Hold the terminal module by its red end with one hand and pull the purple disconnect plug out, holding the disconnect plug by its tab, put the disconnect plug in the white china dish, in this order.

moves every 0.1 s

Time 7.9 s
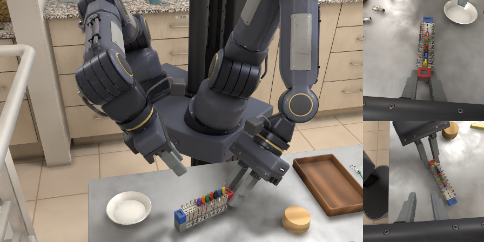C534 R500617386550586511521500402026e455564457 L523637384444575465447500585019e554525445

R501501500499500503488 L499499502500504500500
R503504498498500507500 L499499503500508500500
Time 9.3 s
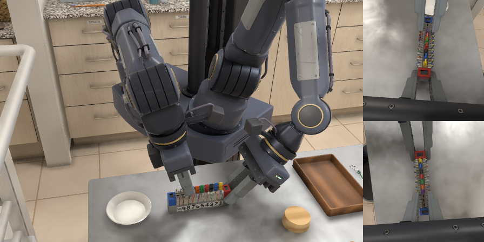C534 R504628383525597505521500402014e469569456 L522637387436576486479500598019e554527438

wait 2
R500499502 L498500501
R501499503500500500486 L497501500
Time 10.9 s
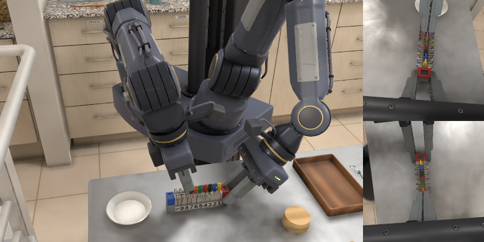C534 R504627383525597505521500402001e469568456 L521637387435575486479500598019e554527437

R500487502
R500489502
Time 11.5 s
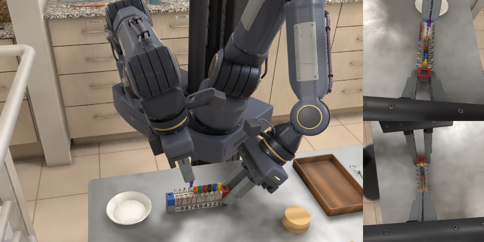C534 R504621383525597505521500402001e470568456 L521637387436575486479500598019e554527437

hold
hold
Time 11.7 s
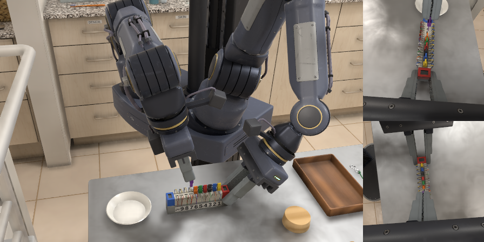C534 R504620383525597505521500402001e470568456 L521637387436575486479500598019e554527437

R496499501499504498500 L501500501
R492500501498509496500 L502498501500499500500
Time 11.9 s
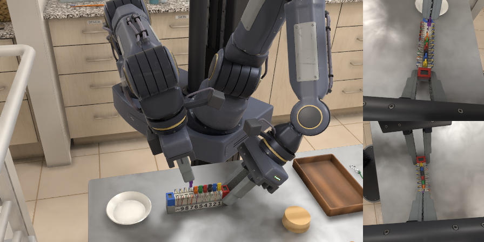C534 R503621383527596504517499401001e469567456 L522637387436575486479500598019e554527437

R487500501497515493500 L502498500500495499500
R484500501496519491500 L502498499500491500500
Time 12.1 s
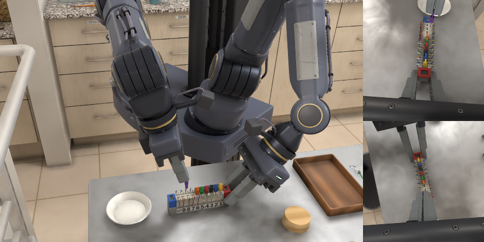C534 R501621383531595500510497400001e464561459 L522637386436576485476500597019e554527438

R479500501495523489500 L501498498500488500500
R478500500495525488500 L502499498500487500500
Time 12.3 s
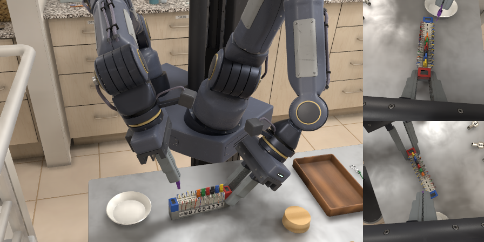C534 R496621383539591489489493401001e458555463 L522637386438576478466500594019e554526440

R477501500495526487500 L502499498500486500500
R477500500495525488500 L502499498500486500500
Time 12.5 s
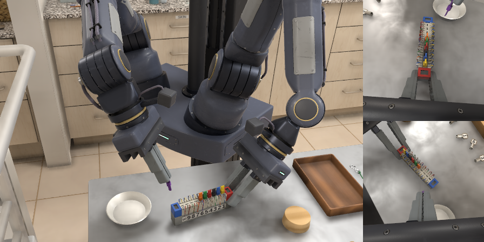C534 R493621382543588481475492404001e451550468 L523637385440576474459500591019e554526442

R476500500495526488500 L502499498499488500500
R476500499494526488500 L501499499499490500500
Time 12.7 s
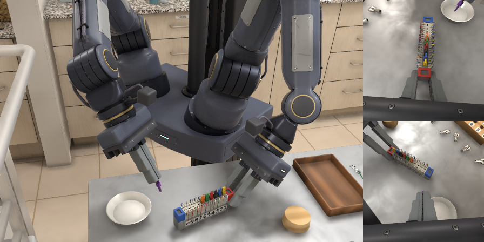C534 R486622382546582467452492413001e446545472 L523637384443575467450500586019e554525444

R476501499494525488500 L501499500500494500500
R476501499495525488500
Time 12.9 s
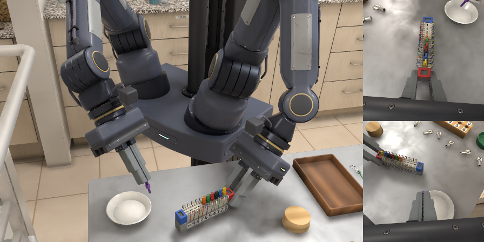C534 R482622381546577455437494423001e442543476 L523637384445576465446500584019e554525445

R476505499495524488500
R477511500495523489500
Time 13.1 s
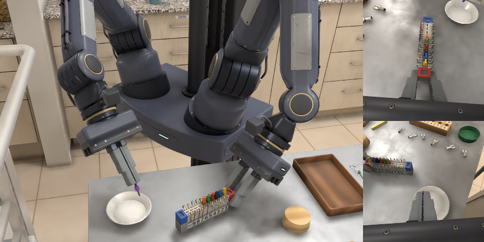C534 R477624381544571445424497435001e438542479 L523637384445576465446500584019e554525445

R484521501497515493500
R492529501498507497500
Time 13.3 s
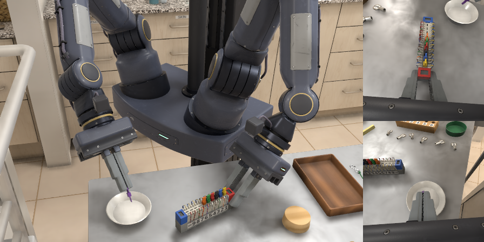C534 R474627381542568440418500442001e433543479 L523637384445576465446500584019e554525445

R498525501499502499500
R499516501
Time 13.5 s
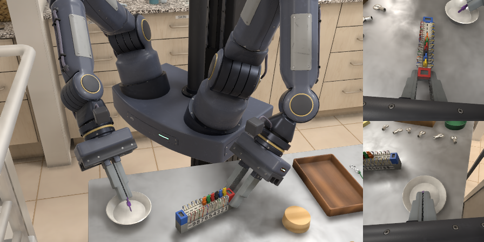C534 R473633381542568439417500444001e430546477 L523637384445576465446500584019e554525445

R500506501
hold
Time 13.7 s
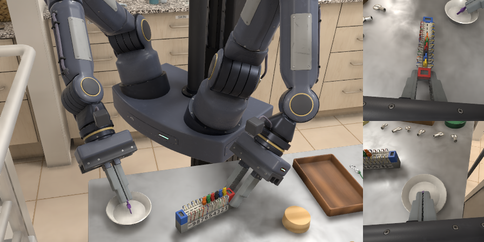C534 R473634381542567439417500444001e429548476 L523637384445576465446500584019e554525445

hold
R500500501500500500525 L500499501500500500527
hold
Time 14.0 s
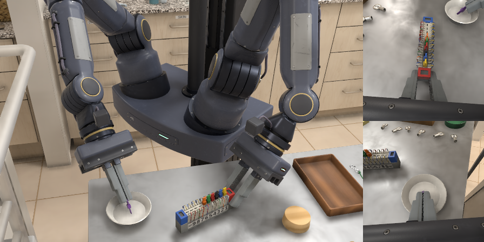C534 R473634381542567439417500444001e429548476 L524637384445576465446500584019e554525445

hold
hold
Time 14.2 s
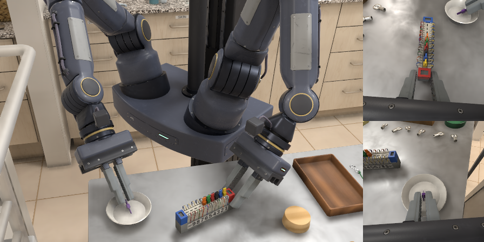C534 R473635381542567439417500444015e429548476 L523637384445576465446500584032e554525445

hold
hold
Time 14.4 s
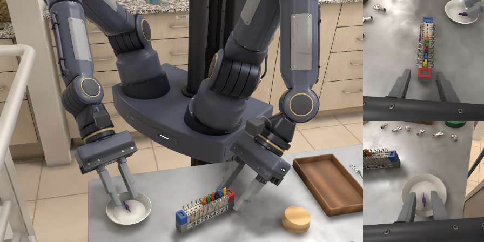C534 R473635381542568439417500444026e429548476 L524637384445576465446500584046e554525445

hold
hold
R499496503 L500497502
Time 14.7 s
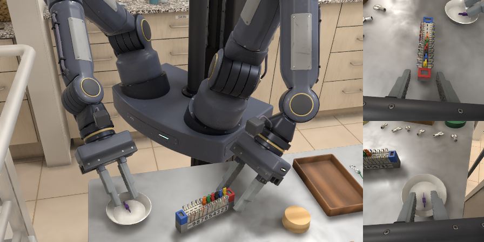C534 R473635381542568439417500444026e429548476 L524637384445576465446500584046e554525445

R498493504 L501492503
R496486508 L503483504
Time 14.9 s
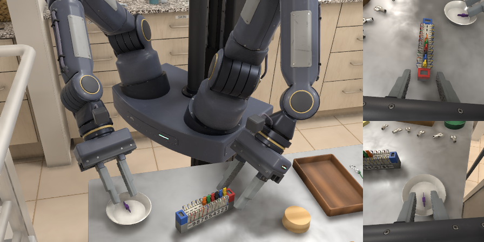C534 R473633381541567439417500444026e429547477 L524635384445576465446500584046e555524447

R494479511 L505474504
R491471515 L507464505
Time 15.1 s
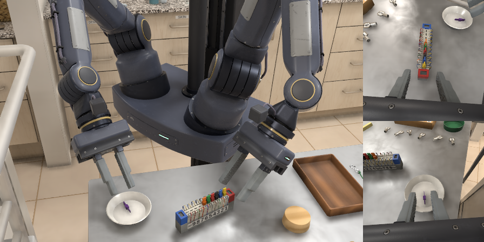C534 R471628384542567439417500444026e429544480 L525629385445576465446500584046e555523453

R489466517 L509457507
R489465518 L509457507
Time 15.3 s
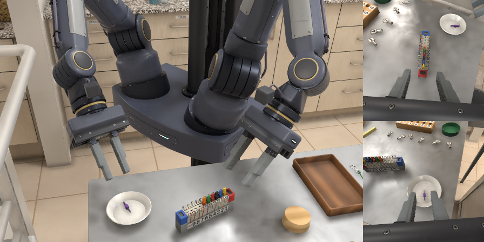C534 R469621387542567439417500444026e430539486 L527620386445576465446500584046e556523463

R491468516 L508463506
R493478512 L505474504
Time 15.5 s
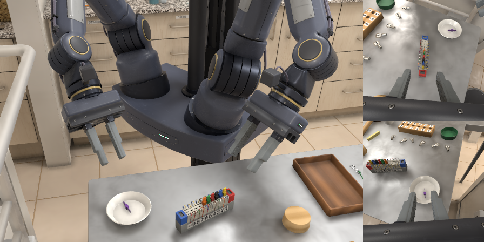C534 R467616389541567439417500444026e430536491 L528614387445576465446500584046e555523470

R497489506 L502487503
hold
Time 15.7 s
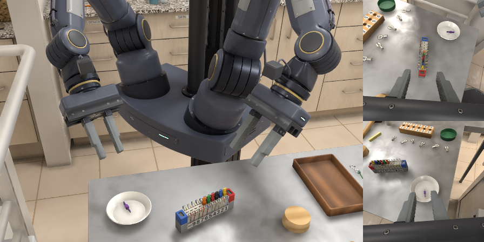C534 R466614391541567439417500444026e431534493 L529611388445576465446500584046e554523473

hold
hold
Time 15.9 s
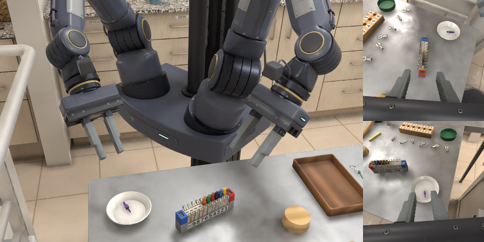C534 R467614391541568439417500444026e431534493 L529611387445576465446500584046e554523473

hold
hold
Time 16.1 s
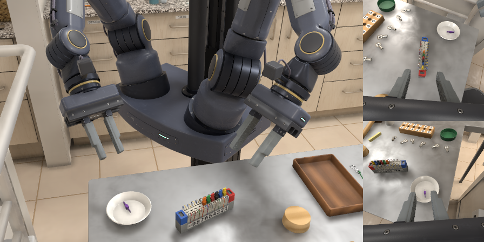C534 R467614391542567439417500444026e431534493 L529611388445576465446500584046e555523473

hold
L500499501
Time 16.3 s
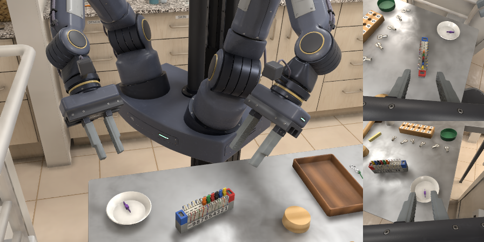C534 R467614391542567439417500444026e431534493 L529611388445576465446500584046e555523473

hold
hold
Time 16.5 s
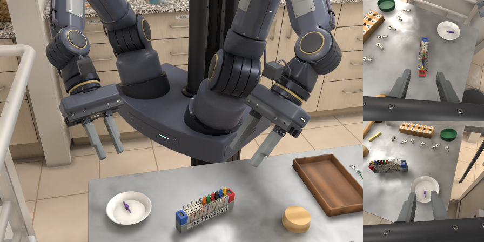C534 R467614391542567439417500444026e431534493 L529611387445576465446500584046e555523473

done
